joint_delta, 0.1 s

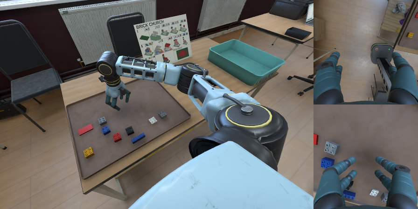R joints 65 41 -64 89 69 -96 119, 532 -209 75, 5 1 -100, 23 -97 0, 43, tips 18 -30 131, 19 30 131, -19 30 131, -19 -30 131. L joints 142 71 -116 107 -67 108 -54, 397 339 314, 0 0 -100, 0 -100 0, 112, tips 19 66 131, 19 -66 131, -19 -66 131, -19 66 131. Torso joints 659. Head -44 50. Camera 109 -53 555, 46 -45 -77, -70 -72 0

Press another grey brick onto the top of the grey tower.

R499447500475469498636499t500500500i500501500m500501500r500499500
